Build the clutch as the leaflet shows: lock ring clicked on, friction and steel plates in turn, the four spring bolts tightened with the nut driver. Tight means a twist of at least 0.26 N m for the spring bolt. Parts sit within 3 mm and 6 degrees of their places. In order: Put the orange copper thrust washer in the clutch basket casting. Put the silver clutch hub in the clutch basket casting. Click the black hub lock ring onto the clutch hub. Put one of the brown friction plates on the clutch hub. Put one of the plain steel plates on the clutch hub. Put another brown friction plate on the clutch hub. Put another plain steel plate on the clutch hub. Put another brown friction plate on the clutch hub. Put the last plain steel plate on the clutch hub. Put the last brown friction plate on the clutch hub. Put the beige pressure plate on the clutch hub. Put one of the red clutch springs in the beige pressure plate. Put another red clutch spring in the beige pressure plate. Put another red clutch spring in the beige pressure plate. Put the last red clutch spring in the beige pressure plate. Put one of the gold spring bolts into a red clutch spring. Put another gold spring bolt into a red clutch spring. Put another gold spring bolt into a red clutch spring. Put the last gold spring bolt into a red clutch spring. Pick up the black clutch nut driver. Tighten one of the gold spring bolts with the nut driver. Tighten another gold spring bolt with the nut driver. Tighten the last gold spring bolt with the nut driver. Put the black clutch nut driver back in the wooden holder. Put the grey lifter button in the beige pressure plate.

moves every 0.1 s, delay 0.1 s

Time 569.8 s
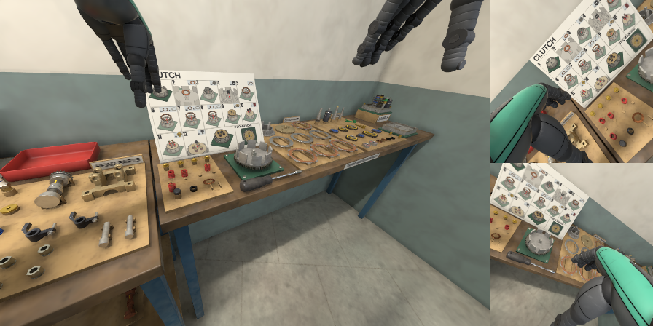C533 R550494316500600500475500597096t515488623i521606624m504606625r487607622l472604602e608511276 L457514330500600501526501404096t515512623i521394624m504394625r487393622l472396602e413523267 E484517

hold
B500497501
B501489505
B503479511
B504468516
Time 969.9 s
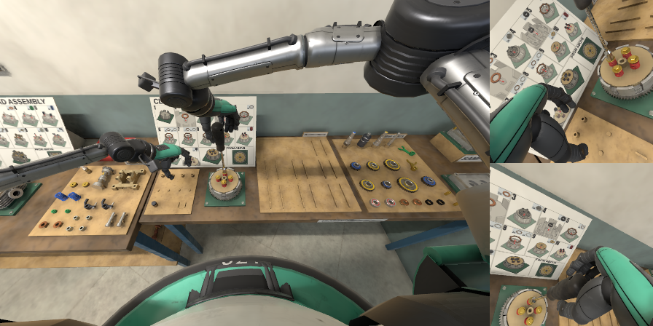C551 R478578343501600500533500594044t515518624i521576626m504576626r488577622l472579609e554513309 L439619341500600500445500417060t515491624i523416626m506416625r490459566l479461559e377545256 E497551

R501500499500444501500
R500499500500444501500t500504500i500497500m500496500r500497500l500496500e544507492
R500499500499448501500t500505500i500495500m500495500r500495500l500495500e534506492
R500499500499453501500t500502500i500499500m500499500e523506494
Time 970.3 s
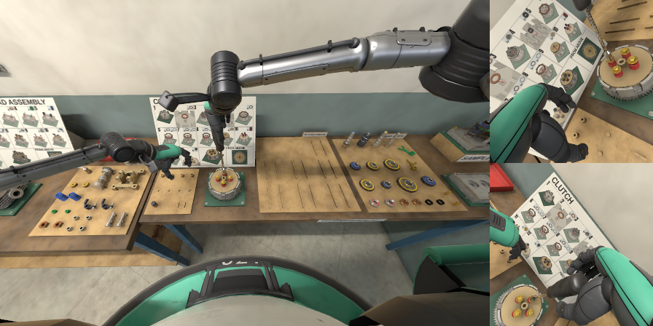C551 R478578343501600500445501584043t515518624i521576626m504575626r488576622l472578609e576515306 L439619341500600499445500417060t515491624i523416626m506416625r490459566l479461559e376545256 E497551

R500499501500464502500t500510499i499495499m500498499r500494500l500494500
R500498502500482502500t500503500i500495500m500495500
R501499501500495501500t500508500i500490500m500489500r500492500l500491500
Rt500506500i500491500r500497500l500497500
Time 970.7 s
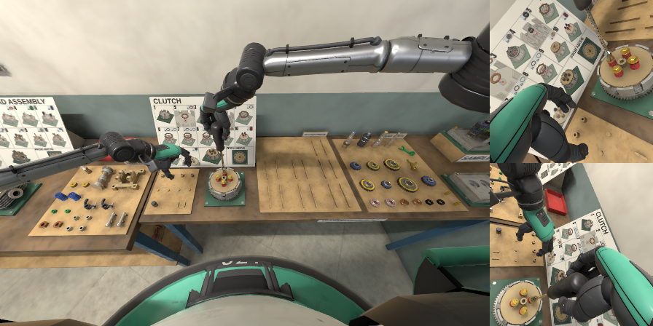C551 R478578343500600500417500555032t515525624i521571625m504572625r488570622l472572609e579517305 L439618341500600499445500417060t515491624i523416626m506416625r490459566l479461559e377545256 E497551

Rt501514497i500493499m501497499r500496500l501496500
Rt503527491i499488496m501497498r500498500
Rt504536484i499483493m501494496
R500500500t504532486i499481493m500492496
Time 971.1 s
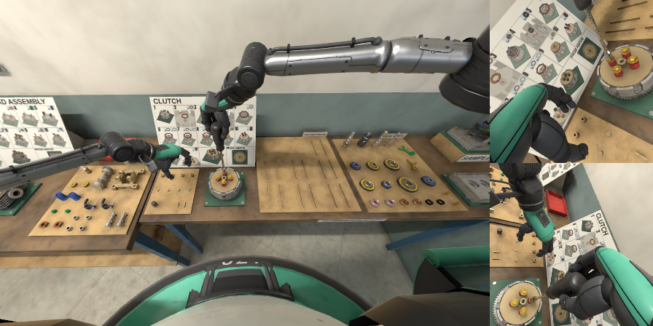C551 R478578343500600500416500555024t515529624i521568626m504567625r488565622l473567609e580517305 L439618341500600500445500417060t515491624i523416626m506416625r490459566l479461559e377545256 E497551

R500500499500508500500t504532486i499477492m500488495r500497500l500497500e498501501
R500500498500525499500t504530487e496508503
R500500499500540499500e488510506
R499500499500549500500
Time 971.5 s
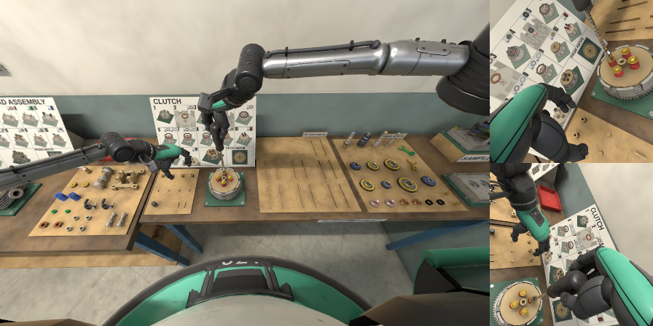C551 R478578343500600500426500567022t515531623i521569625m504567625r488563622l473564609e579519305 L439619341500600499445500417060t515491624i523416626m506416625r490459566l479461559e376545256 E497551

R499500500501554500500e464491508
R499500500501556499500
R499500500501554498500
R499499499501536498500
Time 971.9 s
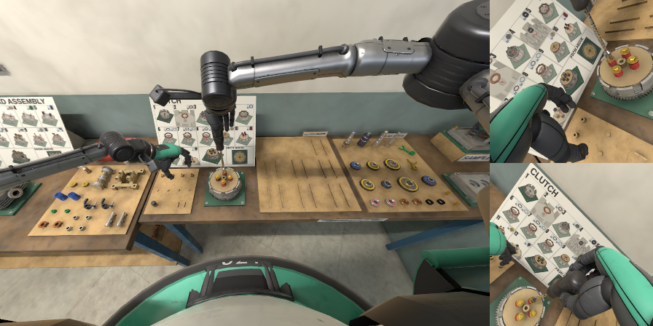C551 R478578343499600499492500600022t515531623i521569625m504567625r488562622l473563609e566518309 L439618341500600499445499417060t515491624i523416626m506416625r490459566l479461559e376545256 E497551

R500499499501515499500
hold
hold
hold
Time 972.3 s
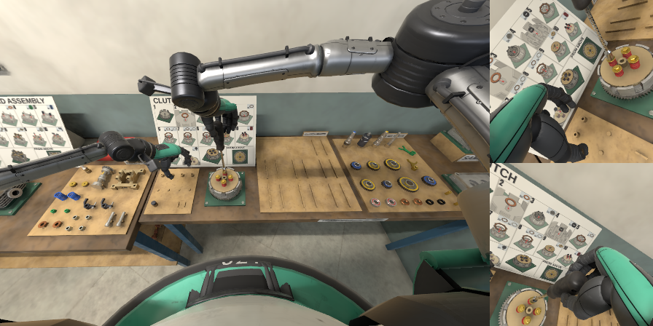C551 R478578343500600500524500597022t514531623i521568625m504567625r488562622l473563609e558518309 L439618341500600499445500417060t515491624i523416626m506416625r490459566l479461559e377545256 E497551

hold
R499499500500520500500
R499499500500539500500e464503500
R498499499500547499500e457500497
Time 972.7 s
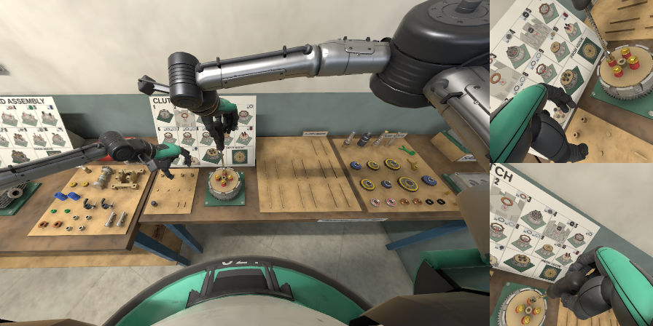C551 R478578343499600500542500591022t513531623i521568625m504567625r488562622l473563609e550519310 L439618341500600499445500417060t515491624i523416626m506416625r490459566l479461559e376545256 E497551

R499499500500548499500t508532487m501488496
R500498500501548499500e461509494
R500498499501545500500t512532486i499479493e466503492
R500498499501528500500
